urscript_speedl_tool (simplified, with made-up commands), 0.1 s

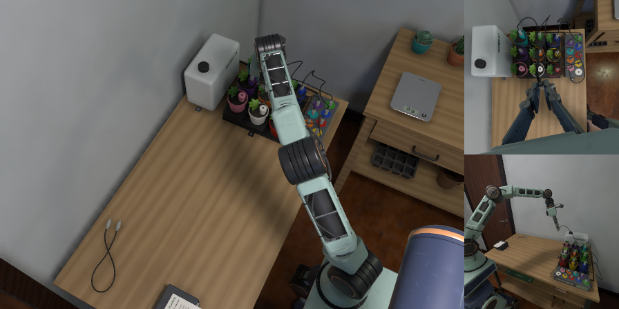R 120 1137 916, 7 94 33, 97 1 -22, 12. Base. Camera 1511, 0 87 50, 100 0 0

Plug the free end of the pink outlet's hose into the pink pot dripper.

speedl(in_tool([0.056, -0.119, 0.241, -0.01, 0.52, 0.00]), a=5)
rq_move(255)
set_base([0.000, 0.000, 0.00])
